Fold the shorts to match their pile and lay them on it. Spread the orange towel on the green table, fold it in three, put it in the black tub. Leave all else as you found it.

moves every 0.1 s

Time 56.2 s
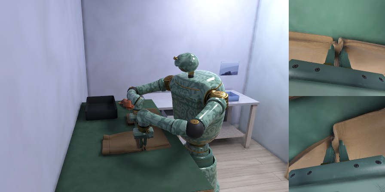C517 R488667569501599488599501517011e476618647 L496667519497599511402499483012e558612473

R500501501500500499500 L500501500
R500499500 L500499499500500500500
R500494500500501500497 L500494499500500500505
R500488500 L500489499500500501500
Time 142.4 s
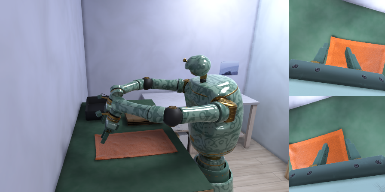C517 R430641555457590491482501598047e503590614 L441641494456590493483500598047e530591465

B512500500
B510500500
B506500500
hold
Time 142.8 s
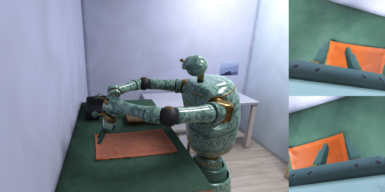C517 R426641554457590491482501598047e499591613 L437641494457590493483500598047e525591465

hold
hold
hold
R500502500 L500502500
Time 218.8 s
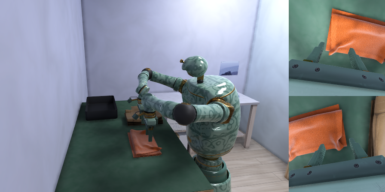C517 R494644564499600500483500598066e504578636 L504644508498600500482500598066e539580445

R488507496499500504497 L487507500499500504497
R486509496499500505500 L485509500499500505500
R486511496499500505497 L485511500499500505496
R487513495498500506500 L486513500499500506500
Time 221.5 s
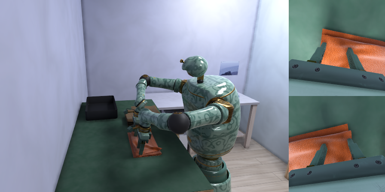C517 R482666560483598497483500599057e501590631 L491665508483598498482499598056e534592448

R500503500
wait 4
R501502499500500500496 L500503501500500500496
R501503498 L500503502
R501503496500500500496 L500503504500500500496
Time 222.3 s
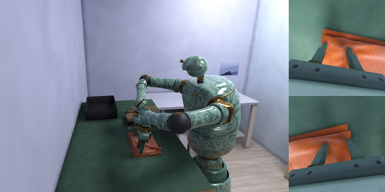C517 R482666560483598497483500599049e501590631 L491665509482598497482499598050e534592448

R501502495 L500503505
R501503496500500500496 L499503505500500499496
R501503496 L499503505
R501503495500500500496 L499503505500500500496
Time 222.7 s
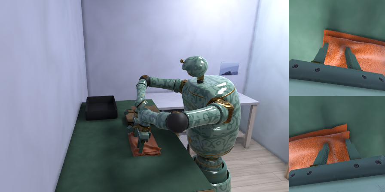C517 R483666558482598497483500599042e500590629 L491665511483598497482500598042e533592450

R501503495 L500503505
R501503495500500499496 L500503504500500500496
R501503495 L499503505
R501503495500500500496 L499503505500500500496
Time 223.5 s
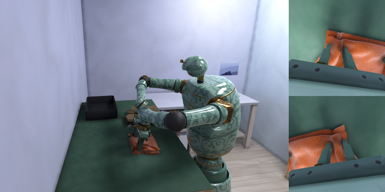C517 R483666555482598496483501599027e500590626 L490665514482598497482500598028e531592453

hold
R500503500500500499496 L500503500500500500496
hold
R500503500500500500496 L500503500500500500496
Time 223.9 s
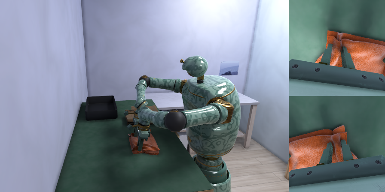C517 R483666555483598497483501599022e500590626 L490665514482598497482500598023e531592453

hold
R500503500500500500496 L500503500500500500496
hold
R500503501500500500496 L500503500501500500496
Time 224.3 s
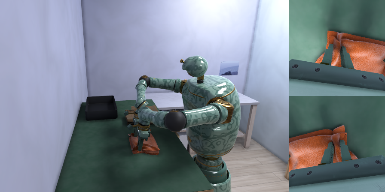C517 R483666555483598497483500599016e499590626 L490665514482598497483500598019e531592453

hold
R500503500500500499495 L500503500500500499495
hold
R500503501500500500496
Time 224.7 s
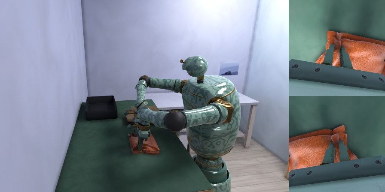C517 R483666555483598496483501599012e500590626 L490665514483598497483500598017e531592453

hold
L500503500500500500495
hold
R500502500500500500497
R500502501500500500497
R500503501501500500497 L500502500500500500495
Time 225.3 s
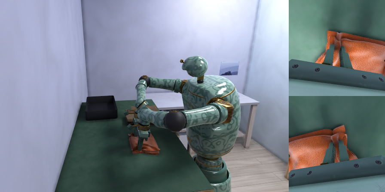C517 R483665555482598496483501599012e500590626 L490665514483598497483500598016e531592453

R500503501501500499497
R500503501500500499497 L500503500
R500503501500500500497
R500503501500500500497
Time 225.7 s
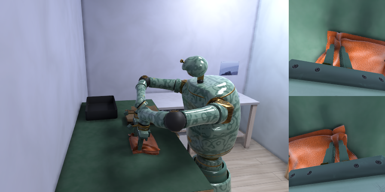C517 R483666555483598496483501599012e500590626 L490665514482598497483500598016e531592453

R500503500500500500497
R500503500500500500497
R500503501500500500497
R500501501 L500502500
R500500501501500500497 L500500500
R500497500501500500497 L500497500
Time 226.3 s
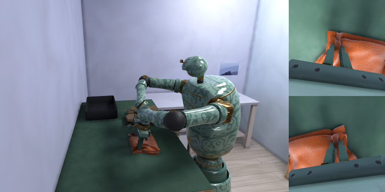C517 R483665555483598497483500599010e500590626 L490665514483598497483500598015e531592453

R500493500 L500494500
R501490500500500500497 L500490500501500500505
R501488501 L500488500
R500487500 L501487500
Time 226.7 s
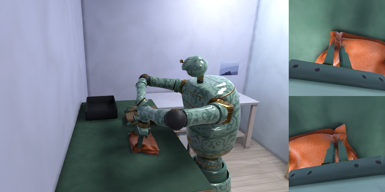C517 R483661555483598497483500599009e500588626 L490661514483598498483499598014e531590452

R500487500 L501487500
R500487500 L500487500
R501487500 L500487501
R501487500 L501487501
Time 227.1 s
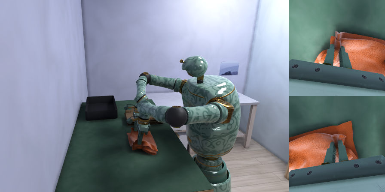C517 R483655555483598497483500599009e500584627 L490655514483598498483499598014e532586452

R500487500 L501487500
R500487500 L500487500
R501487500 L500488500
R501488500501499500500 L500489500
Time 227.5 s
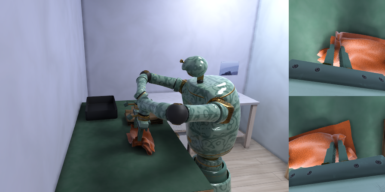C517 R483649555483598497483500599009e501581627 L490649514483598498483499599014e533583452

R501490500 L501490500
R500493500 L501492500
R500495500 L500495500
R500497500
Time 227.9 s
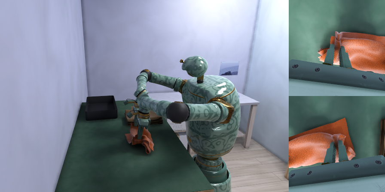C517 R483647555483598497482500598009e502579627 L490647514483598498483499598014e533581452

hold
L501499500
hold
hold
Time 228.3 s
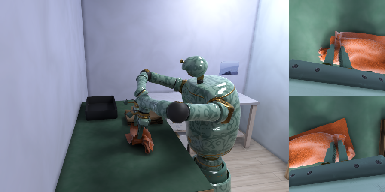C517 R483646554483598497482499598009e502579627 L490647514483598498483499598014e533581452

hold
hold
hold
hold
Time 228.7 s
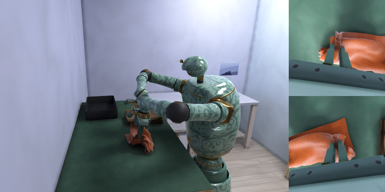C517 R483647554483598497482499598009e502579627 L490647514483598498483499598014e533581452

R500501500 L500501500
R499503499 L499503500501500500500
R497506498 L497506499502500500500
R496509497 L496508497503500500500
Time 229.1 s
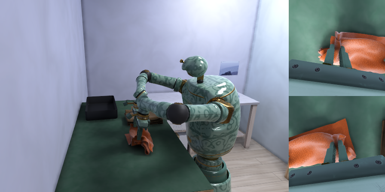C517 R482649554483598498482499598009e501580626 L489649513483599500483497598014e533582452

R495512496499500500500 L495511496503499501500
R494514496 L494512496504500501500
R494514496 L495513496504500501500
R495514496500500500500 L495513495504500501500
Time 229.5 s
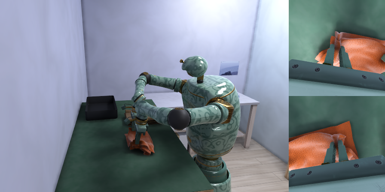C517 R479655552483599497483500598009e500584624 L486654511482598505482492598014e534587449

R496513495 L496513495505500501500
R496513495 L496513496505500501500
R496514494 L496514495505500501500
R497514494 L496513494505500501500
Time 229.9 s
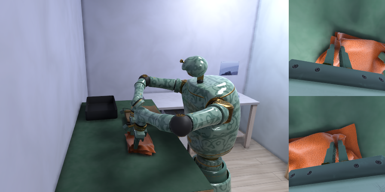C517 R477661550483599497483500598009e499587621 L484661509481597512483484597014e536593445

R498512495 L497512494504500501500
R498510495 L499510496503500501500
R499507497 L499507497503500500500
R500507498 L500507498
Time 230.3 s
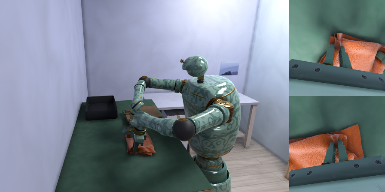C517 R477664548482598497483500598009e499590618 L484664507480596517483479596014e538597442

L500506499
R500506501 L500505500500500500500
hold
hold
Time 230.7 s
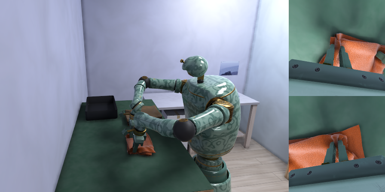C517 R476664547482598497483500598009e499590618 L483664507479596517483479596014e539597442

hold
hold
hold
hold
R500500501500501500503 L502503500
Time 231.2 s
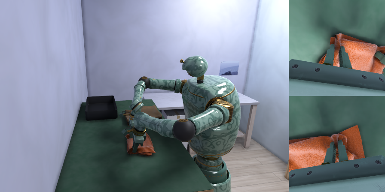C517 R476665547483598497483500599009e499591618 L483664507479596518483479596014e539597442

R500498501500501500508 L502502500
R500499503
R500500504500500500516
R500500505
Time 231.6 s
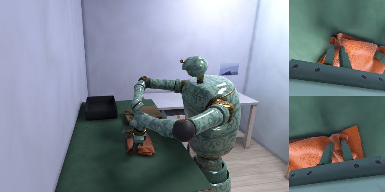C517 R476665549483598496483501599025e499590619 L483664507479596518483479596014e539597442

R499500505500500500508
R499500505
R500500505501500499509
R500500505
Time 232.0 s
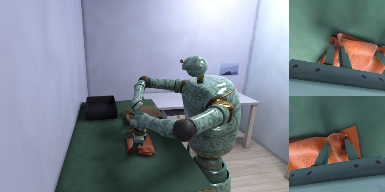C517 R476665551483599497483500599041e499590621 L483664507479596517483479596014e539597442

R499500504500500500507
R499500505
R499500504
R500500502
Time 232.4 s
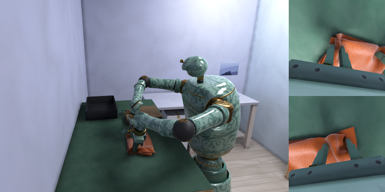C517 R475665552483599497483500599049e499590622 L483664507479596517483479596014e539597442

R500499501
R500495501
R500491500500500500511
R501489498
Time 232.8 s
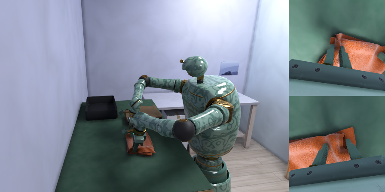C517 R475662552483599497483501599048e499589623 L483664507479596517483479596014e539597442

R501490497500500500534
R501493495
R501496493
R501498495
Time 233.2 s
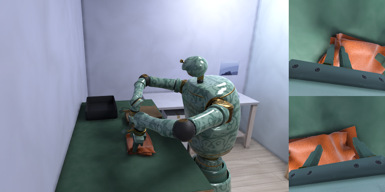C517 R476660550483599497483501599082e499587621 L483664507479596517483479596014e539597442

hold
hold
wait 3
R500500500500500500495
R500500498
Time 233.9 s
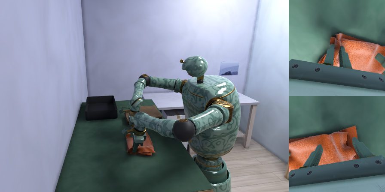C517 R476660550483599497483501599077e499587621 L483664507479596517483479596014e539597442

R500500495500500500495
R500500494
R500500494500500500495
R499500494
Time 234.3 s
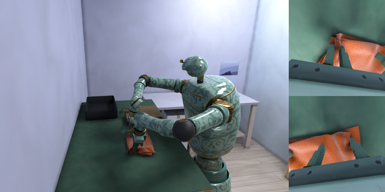C517 R476660548483599497483501599067e499587619 L483664507479596517483479596014e539597442

R499502496500500500495
R500504499
R501505500
R501505500
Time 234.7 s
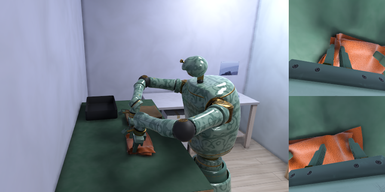C517 R475661547483599497483501599062e499588618 L483664507479596517483479596014e539597442

R500505500
R500506500
R500506500500500500497
R500505500
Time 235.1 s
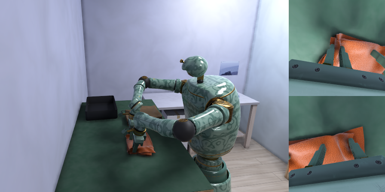C517 R475664547483599497483501599059e499590617 L483664507479596517483479596014e539597442

R501504500
R501503501
hold
R500501500
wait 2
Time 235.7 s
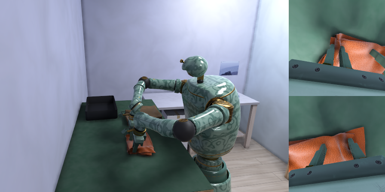C517 R475665547483599497483501599059e499590617 L483664507479596517483479596014e539597442

hold
R500502500500500500507
R500502502
R500501503500500500508
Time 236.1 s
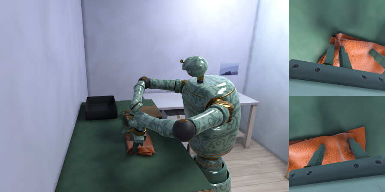C517 R475665547483599496483501599074e499591617 L483664507479596518483479596014e539597442

R500501504
R499502505500500500507
R499502505
R499501504501500500507
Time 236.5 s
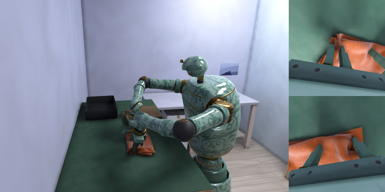C517 R475665549483599496483501599088e499591619 L483664507479596518483479596014e539597442

R499501504
R499501504
R500502504
hold
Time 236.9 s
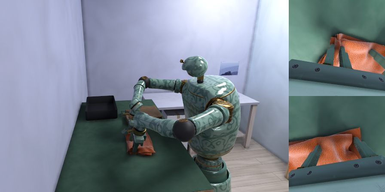C517 R475666550483599496483501599088e499591620 L483664507479596518483479596014e539597442

hold
L501502500
R500502501499500500500
R499503501497499500500
R499504502496499499500
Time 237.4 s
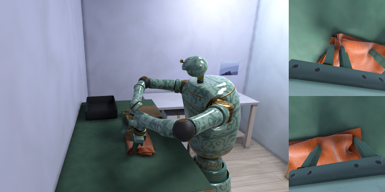C517 R475666550483598493483504598088e499591622 L483664507479596518483479596014e539597442

R500504501496500499500
R500503501497500499500
hold
hold
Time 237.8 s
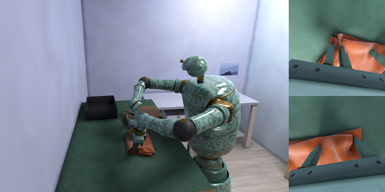C517 R475666550484598489482508598088e499593625 L483664507479596518483479596014e539597442

hold
hold
R500503501
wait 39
R501503500499501500495
R501503498
